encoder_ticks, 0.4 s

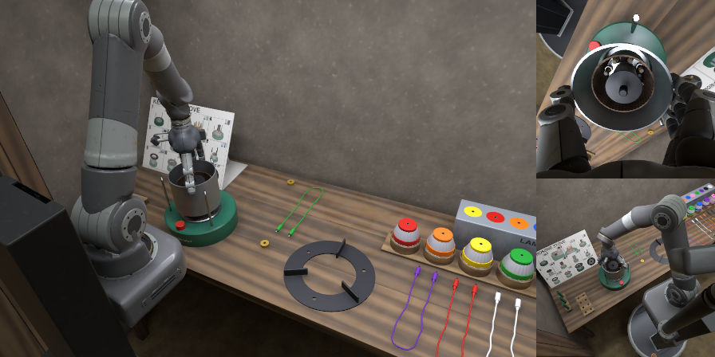R joints -11 24 19 117 -25 50 -17, 473 210 1006, -3 -2 -100, 75 66 -4, 152, tips 0 -99 173, 30 75 179, 0 80 177, -30 75 179. Torso joints 833. Base. Camera -260 -678 1764, 64 50 -58, 57 -82 -8
1919,2326,2259,3376,1764,2613,1853,152,0,-99,173,30,75,179,0,80,177,-30,75,179,833,0,0,2048

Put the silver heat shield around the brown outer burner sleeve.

1911,2356,2249,3384,1760,2566,1880,140,0,-87,178,30,70,180,0,69,180,-30,70,179,834,0,0,2048
